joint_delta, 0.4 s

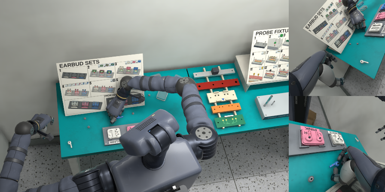R joints 71 20 -104 67 122 -60 -93, 489 -39 -4, 0 0 -100, -56 83 0, 16, tips 17 25 107, 17 68 107, 7 43 74, -9 40 66, -21 40 59. L joints 23 69 -31 110 80 -55 -16, 482 310 128, 0 -1 -100, -74 67 -1, 40, tips 15 -9 124, 15 -85 125, 6 -43 74, -10 -40 66, -21 -39 60. Torso joints 732. Base. Camera -299 273 1659, 44 -26 -86, -39 -92 7

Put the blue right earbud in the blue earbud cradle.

R501501500502499500502491t501505500i501492501m500500500r500500500l500500500 L500500500500500500500501t500500500i500501500m500500500r500500500l500500500 B500500500
